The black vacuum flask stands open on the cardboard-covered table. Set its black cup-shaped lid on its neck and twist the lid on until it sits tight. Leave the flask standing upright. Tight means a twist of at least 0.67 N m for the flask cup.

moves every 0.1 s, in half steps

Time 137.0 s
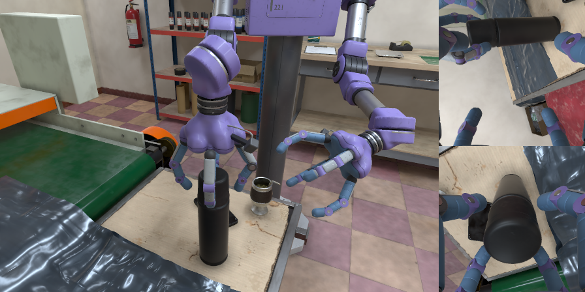C529 R497597380500600499400500505104t500438679i562500679m500561679r439500679 L549599389411536471502565576149t500584678i584500679m500416679r416500679

R500478500
R500464500r490500500
R500452500m500504500
R500448500
R500444500
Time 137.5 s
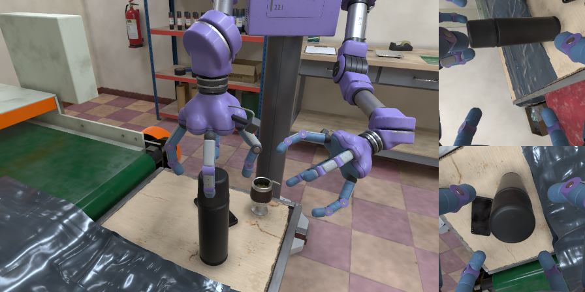C529 R497586380500600498400500505129t500426679i574500679m500574679r426500679 L549599389411536471502565576149t500584678i584500679m500416679r416500679

R500444500
R499450502
R500456500
R500468500
R500480500
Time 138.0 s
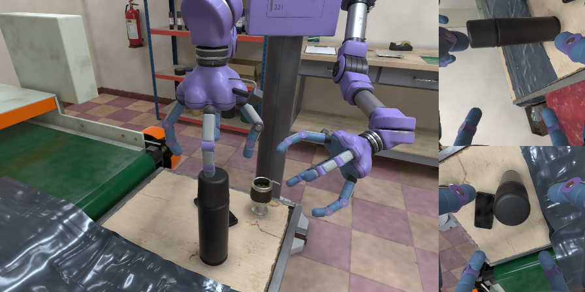C529 R496574380500600499400500505129t500426679i574500679m500575679r425500679 L549599389411536471502565576149t500584678i584500679m500416679r416500679

R500492500
hold
hold
hold
hold
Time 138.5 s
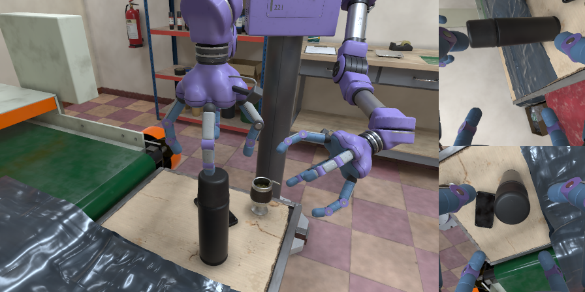C529 R496573380500600499400500505129t500426679i574500679m500575679r425500679 L549599389411536471502565576149t500584678i584500679m500416679r416500679

hold
hold
hold
hold
hold
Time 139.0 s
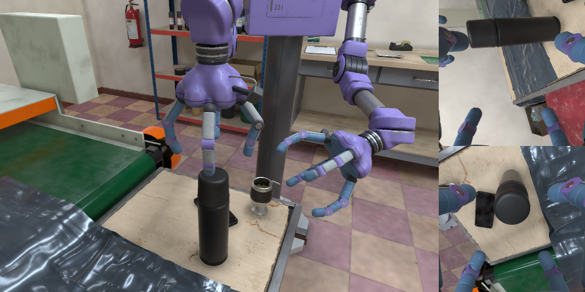C529 R497573380500600499400500505129t500426679i574500679m500575679r425500679 L549599389411536471502565576149t500584678i584500679m500416679r416500679

done
